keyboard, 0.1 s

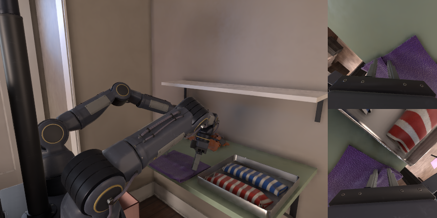R 135 458 853, -30 92 -26, -6 -29 -95, 27. L -6 459 1015, -30 92 -26, 95 29 -8, 28. Base. Camera 489, 0 22 98, 100 1 0

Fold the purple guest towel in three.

R> d4 r1 w4 i1 e3 l1 z2 L> d3 r1 w3 i2 q3 l1
